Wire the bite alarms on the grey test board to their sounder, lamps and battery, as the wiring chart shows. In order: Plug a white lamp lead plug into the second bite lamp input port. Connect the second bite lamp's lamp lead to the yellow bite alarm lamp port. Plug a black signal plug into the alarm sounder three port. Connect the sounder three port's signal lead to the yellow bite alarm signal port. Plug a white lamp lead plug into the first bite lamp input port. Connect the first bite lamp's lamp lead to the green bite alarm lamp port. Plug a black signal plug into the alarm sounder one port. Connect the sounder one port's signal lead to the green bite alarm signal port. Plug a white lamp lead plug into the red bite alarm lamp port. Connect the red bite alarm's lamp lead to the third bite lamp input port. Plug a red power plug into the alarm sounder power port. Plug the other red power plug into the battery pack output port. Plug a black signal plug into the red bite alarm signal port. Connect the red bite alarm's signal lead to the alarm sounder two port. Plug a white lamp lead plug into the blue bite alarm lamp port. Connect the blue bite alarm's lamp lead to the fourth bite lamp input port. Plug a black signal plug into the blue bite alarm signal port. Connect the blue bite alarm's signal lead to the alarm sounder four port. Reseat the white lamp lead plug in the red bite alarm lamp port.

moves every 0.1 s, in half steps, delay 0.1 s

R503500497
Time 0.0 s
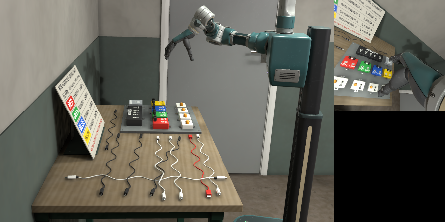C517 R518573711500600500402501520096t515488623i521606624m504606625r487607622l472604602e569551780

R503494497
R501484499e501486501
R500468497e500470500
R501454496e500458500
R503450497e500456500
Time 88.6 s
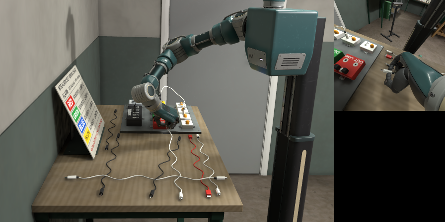C517 R506630639499592538600500502001t518535606i519557608m507544565r490542558l478541552e514558682

R509432441479540501500i500496498m499500500
R510438434477542503500t501505498i500495498m500501498r500501499l500501499
R513442428476544504500i501495497r500501498e507480521
R513442422476546507500t501506497i501494497
R512442421476546510500m500500499l500500499
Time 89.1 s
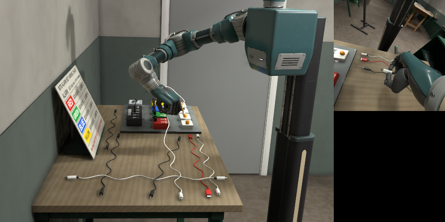C517 R508613620506598517593501463001t518535606i519556608m507545564r490543557l478542552e516553688

R513442419475548511500t501507497
R514440418476550515500
R514438418477550517500
R514432418477548520500
R513426422479548521500
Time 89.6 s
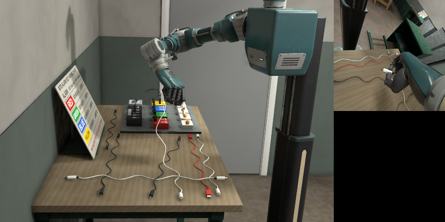C517 R510599600496600497570501428000t518535606i519556608m507545563r490543556l478541551e518551691

R512420429483548523500e490472499
R512412438486544523500
R510406442487540521500
R509406446490538518500t501505498i501495498
R509404449493536518500t500503499i500497499
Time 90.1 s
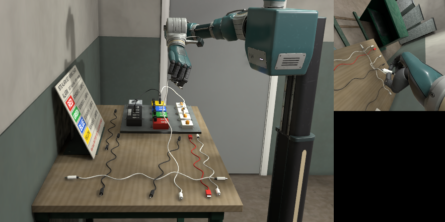C517 R511575582473596491535501406000t518535606i519556608m507545563r490543556l478541551e514544689

R509402452494534520500m500500501r499500501l501500501
R509402455497534520500m500500502r500499502l501499502
R511402458499534518500m500499503
R513400459499534518500
R514398460500534520500
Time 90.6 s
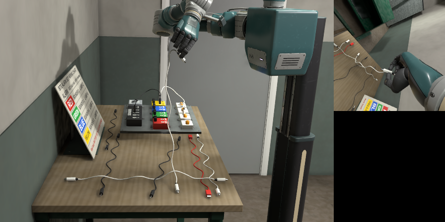C517 R512548570454589499503501400001t518535607i518557608m507544565r490542558l479541553e501529668

R513400462501536521500
R511404463504540524500r500500501l500500501e510378402
R490430476506538523500e524384445
R451470498504530518500i501496498e518440499
R415498519503522511500i501497498e504496535
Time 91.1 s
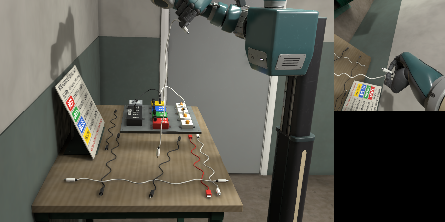C517 R508524563440577522466500406000t518535606i518557608m507544566r490542559l479540554e501498644

R398512528503514506500
R398516531503508506500t501503499
R404516534501506507500i501496497
R414516541501508507500t501504498i501495497m500501499r499501499l500501499
R423522553503510506500t500505498m500501498r499501498l500501498
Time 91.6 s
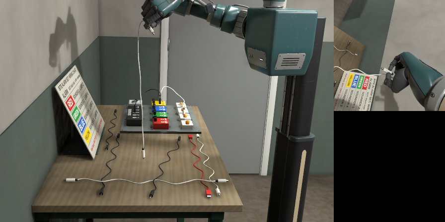C517 R483528572439574529457501409000t519535607i519557608m507544566r490542559l479540554e501504656

R445528569503510506500i500494497r500501497
R474534588503510506500i500495497m500500498
R494536596503508506500t500503499i500497498m500500499r500500499
R500536599503506506500m500500501r500500501
R498536598501506504500m500500502r500499502l501499501
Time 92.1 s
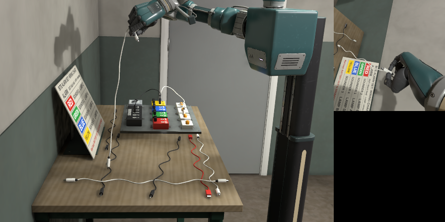C517 R472536595439570536450501414001t519535607i518557608m507545564r490543557l478541552e506513676

R497538596501506501500t500502499l501499502
R494540596503506503500m500500502
R493540595503506503500r500500501
R494540596501506501500
R494540596501506501500
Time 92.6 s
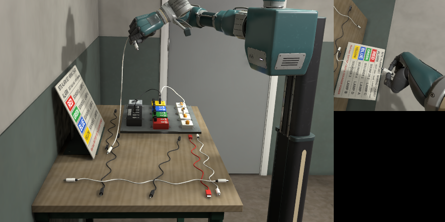C517 R470548626439568541445501417001t519535606i518557608m507545566r490542559l479540554e528524706

R495544595503504503500
R497546593503504503500
R498550592501506504500
R501552589501508504500
R504560583503508503500
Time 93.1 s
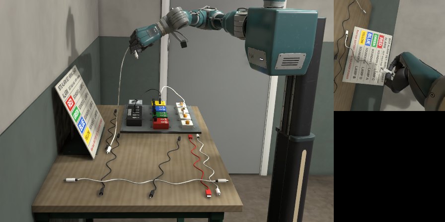C517 R469560650439565545441500419001t519535606i518557608m507545566r490542559l479540554e549527718

R504570578503508503500
R512578567503512506500
R527584555504514507500
R542584545506514506500
R554582540506514506500t500503499i501496498
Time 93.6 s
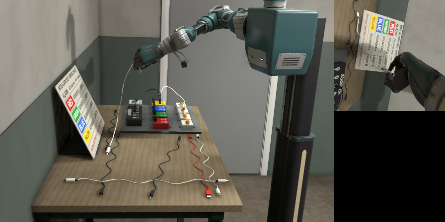C517 R475583671442561555432501427001t519535606i518557608m507545566r490542559l479540554e567525723

R562578537506514506500t500504499m500500499r500500499l500500499e523508506
R568574534506514506500t500505498i501495497m500500498r500501498l500501499
R575568530506514506500l500501498
R581568524507512504500t500506497i501494496m500500498r499501498
R582566514507512504500
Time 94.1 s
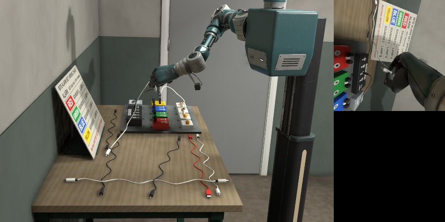C517 R492602680446555564424500435000t519535607i519557608m507545565r490543558l478541552e570526723

R585564509506512503500e451518490
R586564502504510501500m500501499r500500499
R588564498504510501500
R579562497504508501500e448564476
R565556500504508501500e468564481
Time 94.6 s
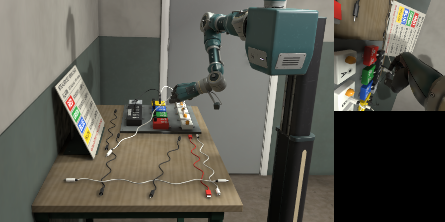C517 R516619681451551570418500442001t519535606i519557608m507545563r490543556l478541551e556533720

R552546504504508501500
R537532503
R523520500
R510508499t500504499i501495498l500501499
R504502499500502500500t500502499i501497498m500499501l500500501
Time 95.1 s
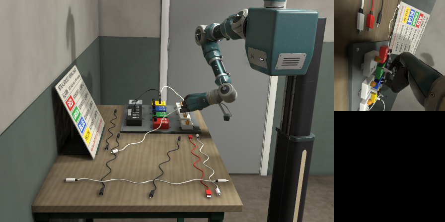C517 R526628682453549573416500445001t519535606i519557608m507546563r490543556l478541551e550546716

Rm500499502r500499502
Rm500499503l501499502
Rr500499502
hold
hold
R493506504501500499500
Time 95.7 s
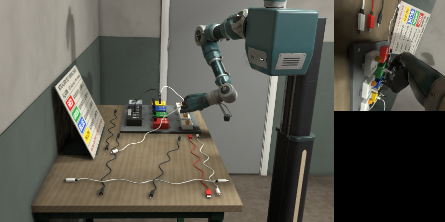C517 R526629682453549573416500446001t519535607i519557608m507544566r490542559l479541553e550546716

R490514510
R493518507501500499500
R499518501
R501514496
R503510497
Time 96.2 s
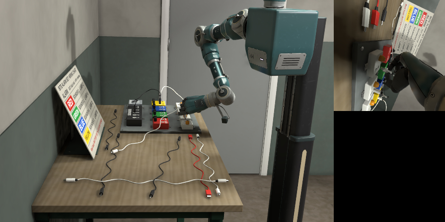C517 R524632684454549574416502446001t519535607i519557608m507544566r490542559l479541553e549547715

R501506499
R501506499
R504504496
R504502493
R506500492t501503499i500497499m500500501r500500501l500500501
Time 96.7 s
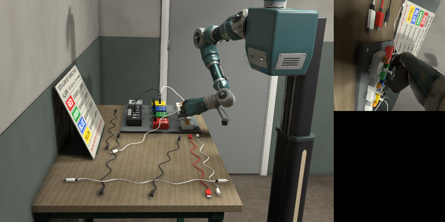C517 R525634684454549574416502446001t518535606i519557607m507544566r490542559l479541553e549549714

R506500492t501504498i500496498
R506500492t501505498m500500499r500501499l500500499
R506502492i501495498m500500498r500501498
Rt501506497i501494497m500500497r500501497l500501498
Rm500501498
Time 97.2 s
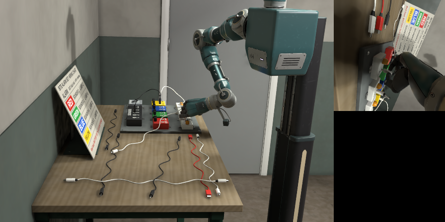C517 R526634682454549574416502446001t518535606i518557608m507544565r490542558l478541552e548551714

R501500499m500501498l500501499
hold
Rt502509496i502492495
R501504499t502516491i503485490m500499502r500500501l501499501
R504508499t504524484i505479483m500499501
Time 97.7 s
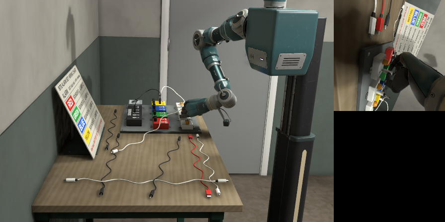C517 R526634682454549574416502446001t518535606i519557608m507545563r490543556l478542551e548551714

R506512500i505478483r499500500l501500500
R506514500m500501499r500500499
R504514501
R504516501t505524484l500500499
R504518501
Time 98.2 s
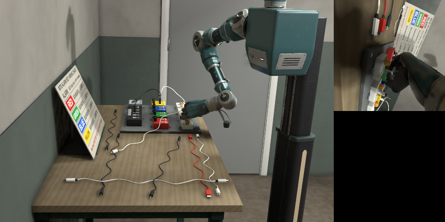C517 R526636682454549574416501446000t517536606i518557608m507545563r490543557l478542551e548553713

R506516500
Rt504523484
hold
R506512500
hold
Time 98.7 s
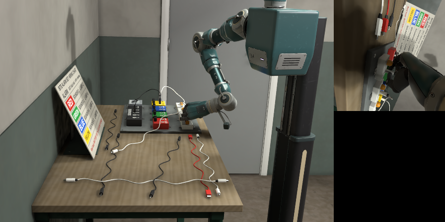C517 R526638682453549574416501446000t515537605i518558609m507545563r490543556l478542551e547553712

hold
R504508499
R503504497
R503502497
R503500497t504518489i504481487
R503498497t501506497i501493496
Rt500499500i500501500
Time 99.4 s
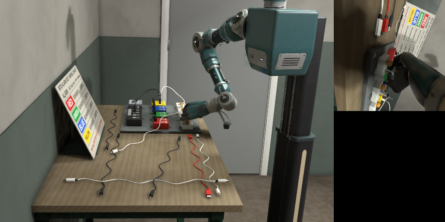C517 R527637682454549574416502446000t515537606i518558609m507545563r490543556l478542551e548553713

Rt500498500
R501500499t500498500i500502500
Rt500497500i500502500
Rt500494501i499506499m500499502r500499501l500499501
Rt501495501i499507499m500499505r500499504
